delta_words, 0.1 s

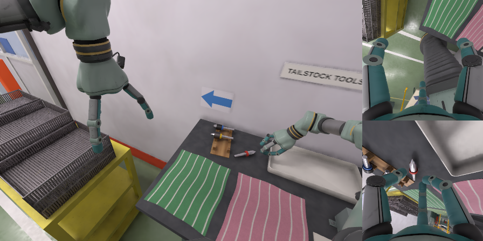R 407 589 538, -43 88 18, -17 12 -98, 25, tips 0 -45 147, 7 4 147, -8 4 147. L -156 237 308, 0 100 0, 92 0 39, 142, tips 0 82 147, 71 -41 147, -71 -41 147. Base. Camera 670, 0 60 80, 100 0 0

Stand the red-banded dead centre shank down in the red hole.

R right 2 near 2 tipaway 0 close 1t500500500i500500500m501500500 L right 3 up 1 near 2 tipaway 0 B474478531
